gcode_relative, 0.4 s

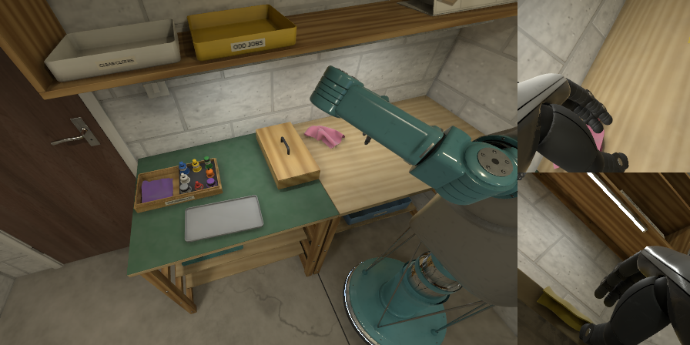R 244 -264 817, 91 0 -42, 42 0 91, 35, tips 15 22 124, 21 72 125, 4 72 125. L 471 91 978, 0 -1 -100, -82 58 -1, 38, tips 15 -20 124, 21 -74 125, 4 -73 125. Base. Camera -122 677 1609, 65 -14 -75, -27 -96 -6

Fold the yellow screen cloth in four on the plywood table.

T1 G91 G1 X-3.0 Y0.1 Z-14.2 A0.0 B0.0 C0.0 S40.3
T2 G91 G1 X0.0 Y0.0 Z0.0 A0.0 B0.0 C0.0 S38.2
